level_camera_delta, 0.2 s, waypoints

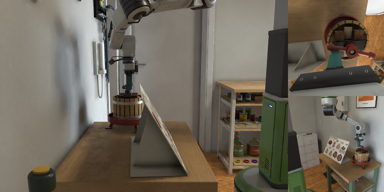R -77 180 1337, 0 100 1, -12 -1 99, 0. Base. Camera 410, 0 17 99, 100 1 0

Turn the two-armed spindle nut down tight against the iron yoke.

R457501518500499500501 B500500500
